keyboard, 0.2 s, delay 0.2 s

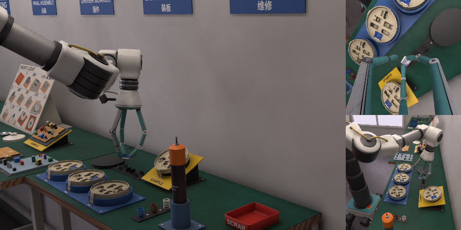R -175 485 1579, -11 98 -14, 60 17 78, 27, tips 0 -25 199, 16 9 199, -15 8 199. Camera 1344, -1 23 97, 100 6 0

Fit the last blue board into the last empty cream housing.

> s29 q13 l1 x15
